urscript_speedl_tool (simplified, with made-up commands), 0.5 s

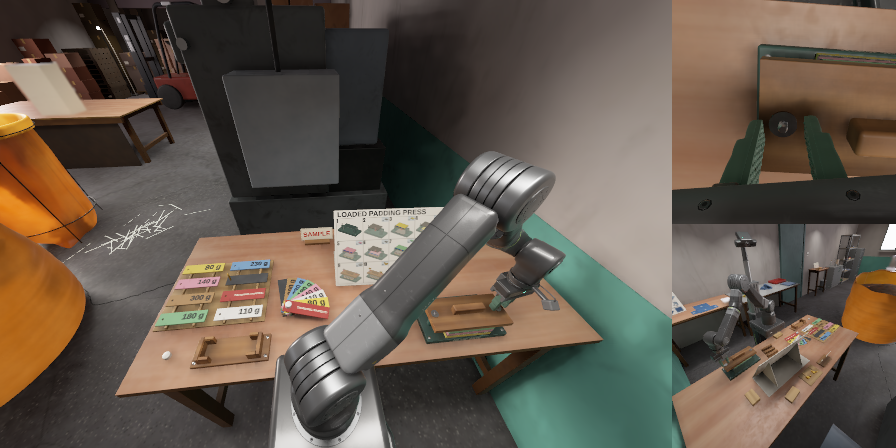R 522 660 386, 0 100 1, -97 0 -25, 32. Base. Camera 763, 0 64 77, 100 0 0

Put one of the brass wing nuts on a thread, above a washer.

speedl(in_tool([-0.181, 0.066, -0.136, 0.10, 0.03, -0.33]), a=5)
rq_move(190)
set_base([0.000, 0.000, 0.000])
